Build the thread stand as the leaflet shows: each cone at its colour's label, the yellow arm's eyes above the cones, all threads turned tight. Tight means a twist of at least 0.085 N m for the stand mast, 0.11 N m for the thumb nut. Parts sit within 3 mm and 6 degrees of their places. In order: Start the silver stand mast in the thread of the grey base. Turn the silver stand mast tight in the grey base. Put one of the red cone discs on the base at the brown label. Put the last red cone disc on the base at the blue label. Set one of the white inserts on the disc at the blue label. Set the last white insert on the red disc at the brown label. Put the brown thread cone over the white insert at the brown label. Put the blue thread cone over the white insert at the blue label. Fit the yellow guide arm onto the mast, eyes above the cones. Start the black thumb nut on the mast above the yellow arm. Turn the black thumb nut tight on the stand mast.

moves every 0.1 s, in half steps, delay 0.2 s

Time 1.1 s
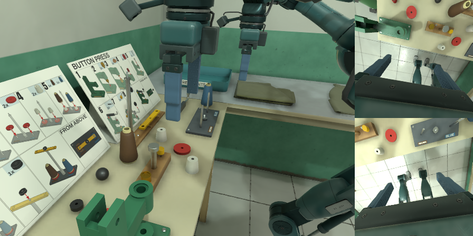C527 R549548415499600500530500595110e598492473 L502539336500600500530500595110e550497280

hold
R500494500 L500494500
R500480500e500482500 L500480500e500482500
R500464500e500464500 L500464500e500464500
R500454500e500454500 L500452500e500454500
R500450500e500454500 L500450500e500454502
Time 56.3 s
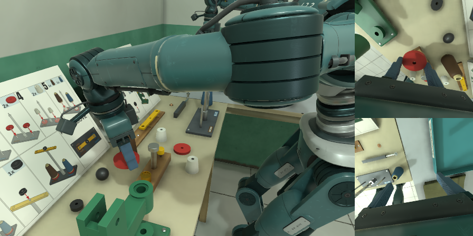C527 R537552529499600500531500595110e612502538 L474579356521597510455500589056e519512302

L548488581502506500500
L554498588500508498500
L554502590500508498500
L556506592502508498500
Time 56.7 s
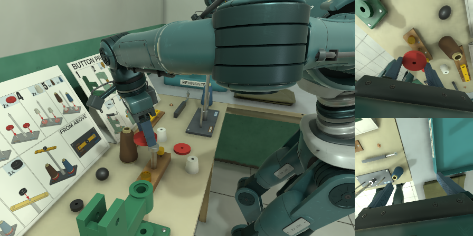C527 R537552529499600500531500595110e612503538 L484576373521597509460500592056e515510307

L556504592502508500500
L556504592502508500500e469498558
L556506590500508500500e470494564
L554506590500508500500e472496572
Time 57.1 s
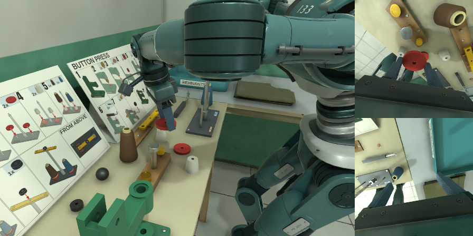C527 R537552529499600500531500595110e612502538 L496577393523597508466500594056e509510318

L554506590500508500500e475502577
L556502592502508500500e478504585
L556504592502508500500e483506588
L554506592502508500500e489502589
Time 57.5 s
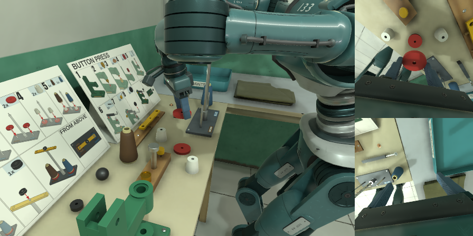C527 R537552529499600500531500595110e612502538 L508578412523597506472501596056e503510336

L554506590502508500500
L553504586500506500500
L548506579500504500500
L534512557
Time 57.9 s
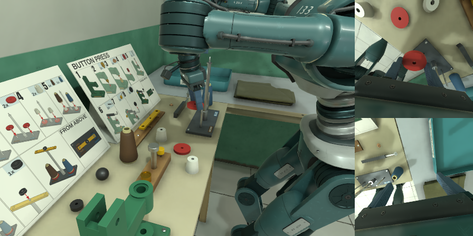C527 R537552529499600500531500595110e612503538 L520579432523597505477500597056e501511356

L520512535
L509508515502500500500
hold
hold
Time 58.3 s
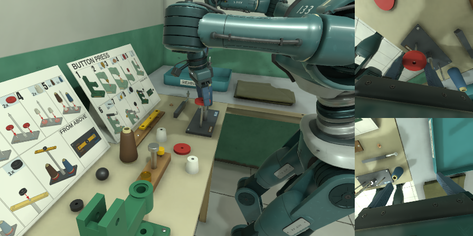C527 R537552529499600500531500595110e612503538 L525582441523597505478500598056e502513365

hold
L502508502
L502516502
L500520502498500502500
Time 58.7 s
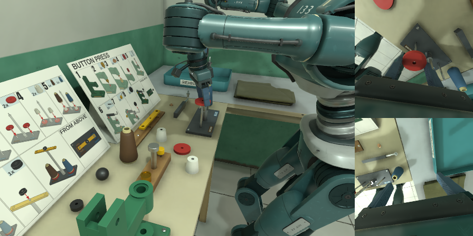C527 R537552529499600500531500595110e612503538 L525582441523597505478500598056e502513365

L498520500
L500520500
L500522500502500498500
L500534500502500489500
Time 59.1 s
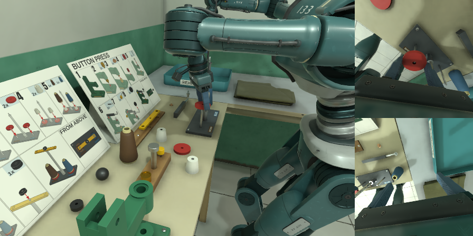C527 R537552529499600500531500595110e612503538 L525587441522597505478500598056e502515366

L500548498505500479500
L500552500506500475500
L500554498506500475500
L500554498506500475500
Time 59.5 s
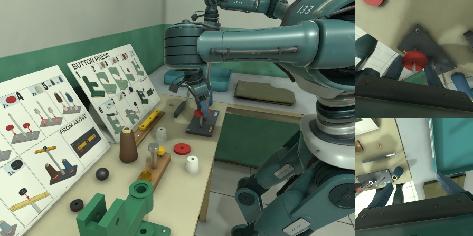C527 R537552529499600500531500595110e612503538 L525596441535593508478500598056e503525364

L500552498505500479500
L500540498501500494500
L500526498497500509500
L500512498
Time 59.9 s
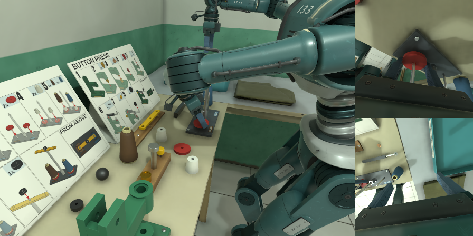C527 R537552529499600500531500595110e612503538 L525606441547587511478499598056e505535364

L498502498499500504500
hold
hold
L500500500500500500500
hold
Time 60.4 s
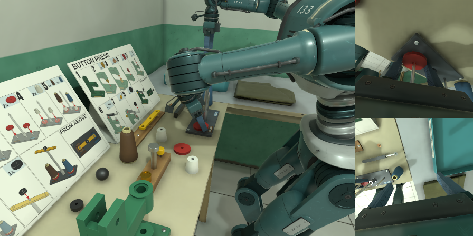C527 R537552529499600500531500595110e612503538 L525607441544589510478500598055e505535364

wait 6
L500500500500500500520
hold
L500500498
hold
hold
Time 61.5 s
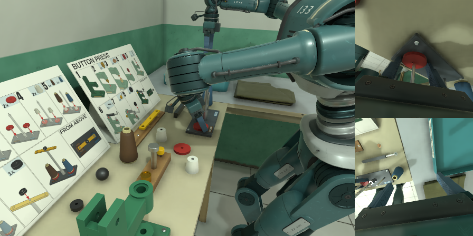C527 R537552529499600500531500595110e612503538 L525607441544589510478500598073e505535364

hold
R489506486500502500468 L500486500498502500500
R474514468500506498500 L498470498
R456522447499516496500 L494466489
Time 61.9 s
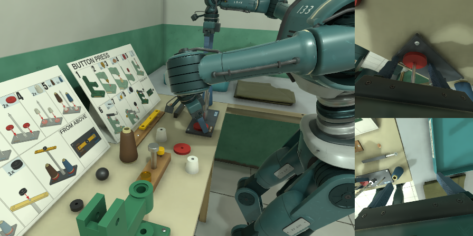C527 R537552528499600500531500595105e611503538 L525606441544589510478500598075e504534364

R445528428497528494500 L485470472
R440530419497542492500 L475470449
R437532417495554493500e408482475 L466466431
R435532414493558493500 L462464417500500500500
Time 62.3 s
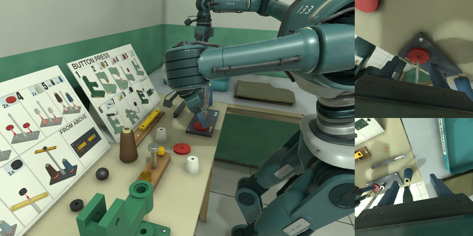C527 R526558514504600498550500587078e596500535 L522599435543590509479500598075e503530358

R435532414492560491500 L459464414
R435532416491558493500 L459464414
R435532416491558495500 L459466414
R437532413489558496500e432508459 L459466416
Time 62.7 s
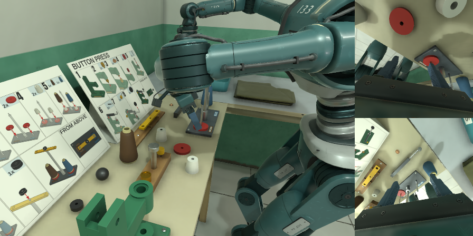C527 R512565495508599490582500558078e576499528 L514591417543590510478500598075e503524339

R440532411489560496500e438508458 L459466414e516472430
R446532408489560498500e447512460 L459466414
R455534402488558500500e455516465 L459466414
R467534400488558502500e462514468 L459466414
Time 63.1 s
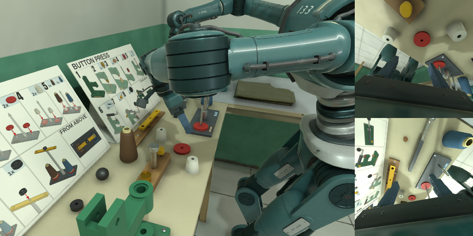C527 R499572476504598479599499517078e562501518 L505584398543590510478500598075e507519323

R479532398488558502500e468504469 L459466414
R491532398489556504500e475496472 L459466414
R499532399489556504500e475496470 L459466416
R509530401489558506500 L460468420
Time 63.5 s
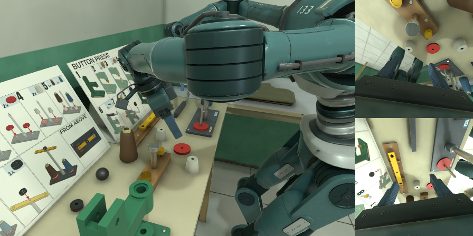C527 R494579453493596472597500475078e555503511 L496576379544589510479500598075e513515311

R516528404491558506500 L465472427
R519524410491554506500 L474478446
R520524417493550505500e468482441 L484486464
R521528419493548507500e467520449 L488492480
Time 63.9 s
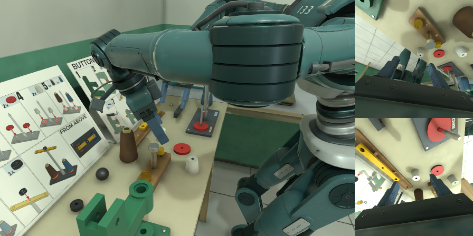C527 R497586432477593471578500438078e548498501 L489570364544589510479500598075e517513304

R520534415493548507500e465550451 L494496491
R520536413493544507500e463560439
R517542422495530507500e469554436
R514546439497518505500
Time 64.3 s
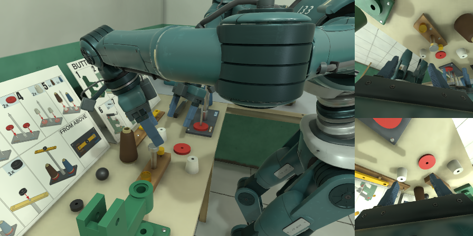C527 R501593414463590477553500415078e541506489 L488569361544589510479500598075e518513304

R509544468
R502534489
R500518500
hold
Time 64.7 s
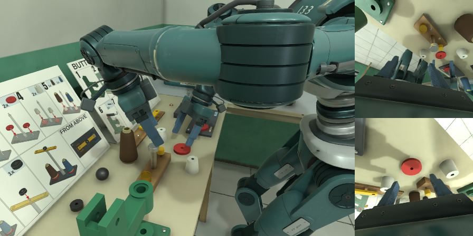C527 R503602406460589479546500411078e538515481 L488569361544589510479500598075e518513304

hold
hold
hold
R500500502
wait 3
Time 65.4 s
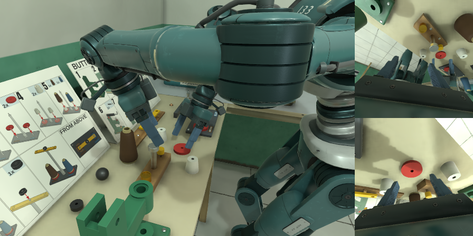C527 R503602406460589479546500411078e538515481 L488569361544589510479500598075e518513304

R500512500500500500495
R500524500
R500530500500500500495
R500528500500500500494
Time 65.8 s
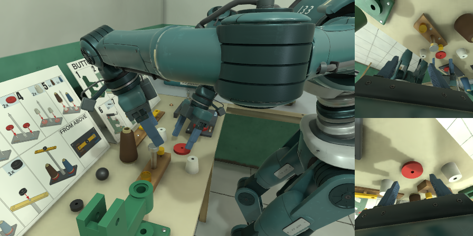C527 R504605406460589479546500411073e538517480 L488569361544589510479500598075e518513304

R502526500
R500520500
hold
R507516503
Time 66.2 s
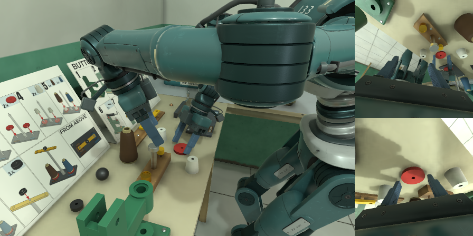C527 R503609406459589479546500411067e538521480 L488568361543590510479500598075e518513304

hold
R509514503502500498495
hold
hold
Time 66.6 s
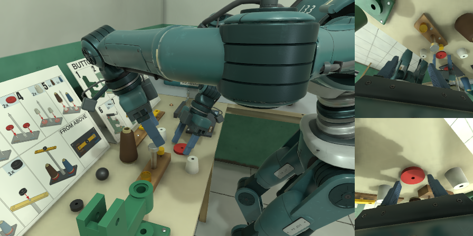C527 R502609405458588479546501411065e538521480 L488569360543590510479500598075e518513304

R507514505499500496495
L496500503
R507512505499500496495
hold
